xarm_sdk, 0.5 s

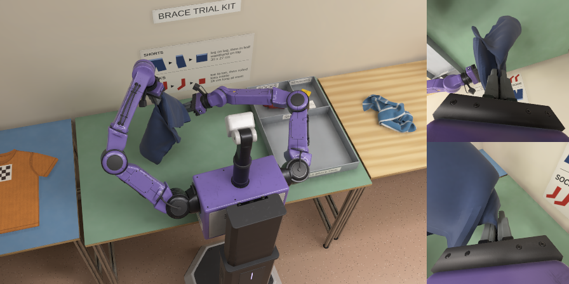R 556 103 223, 30 82 -48, 94 -34 0, 8. L 452 221 437, 20 -17 -97, 64 76 -1, 7. Base. Camera -767 381 1770, 57 -19 -80, -30 -95 1
right.set_servo_cartesian([555.8, 102.9, 222.7, 179.6, -61.3, 70.6])
right.set_gripper_position(74)
left.set_servo_cartesian([452.2, 221.4, 436.9, -179.7, 15.2, 139.9])
left.set_gripper_position(68)
base.move(0.0, 0.0, 0.0)

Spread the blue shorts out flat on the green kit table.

right.set_servo_cartesian([470.1, 17.1, 288.9, 179.9, -39.9, 83.3])
right.set_gripper_position(77)
left.set_servo_cartesian([451.7, 221.2, 437.7, -179.7, 15.2, 139.9])
left.set_gripper_position(44)
base.move(0.1, 0.0, 0.0)
